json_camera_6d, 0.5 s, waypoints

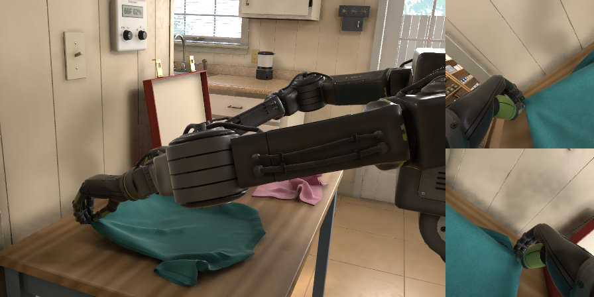R -187 94 1132, -37 85 38, -85 -47 23, 0, tips 17 44 122, 21 57 125, 5 54 124, -12 51 121, -27 53 109. L -276 146 909, -44 81 39, 82 54 -20, 0, tips 16 -45 122, 20 -59 125, 4 -55 124, -13 -52 121, -28 -54 109. Base. Camera 461, 4 -96 -27
{"right": {"position": [-0.187, 0.094, 1.132], "rotation": [-0.379, 0.239, -0.894, -0.850, -0.472, 0.234], "gripper": 0.000, "thumb": [0.017, 0.044, 0.122], "index": [0.021, 0.057, 0.125], "middle": [0.005, 0.054, 0.124], "ring": [-0.012, 0.051, 0.121], "little": [-0.027, 0.053, 0.109]}, "left": {"position": [-0.276, 0.146, 0.909], "rotation": [0.372, -0.230, 0.900, 0.817, 0.541, -0.199], "gripper": 0.000, "thumb": [0.016, -0.045, 0.122], "index": [0.020, -0.059, 0.125], "middle": [0.004, -0.055, 0.124], "ring": [-0.013, -0.052, 0.121], "little": [-0.028, -0.054, 0.109]}, "base": [0.000, 0.000, 0.000]}

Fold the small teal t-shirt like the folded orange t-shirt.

{"right": {"position": [-0.184, 0.085, 1.127], "rotation": [-0.379, 0.239, -0.894, -0.783, -0.598, 0.172], "gripper": 0.000, "thumb": [0.017, 0.055, 0.118], "index": [0.020, 0.046, 0.121], "middle": [0.004, 0.052, 0.123], "ring": [-0.012, 0.052, 0.121], "little": [-0.028, 0.054, 0.109]}, "left": {"position": [-0.272, 0.133, 0.904], "rotation": [0.374, -0.233, 0.898, 0.709, 0.696, -0.115], "gripper": 0.000, "thumb": [0.017, -0.055, 0.118], "index": [0.020, -0.048, 0.122], "middle": [0.004, -0.053, 0.123], "ring": [-0.013, -0.053, 0.121], "little": [-0.028, -0.055, 0.109]}, "base": [0.000, 0.000, 0.000]}
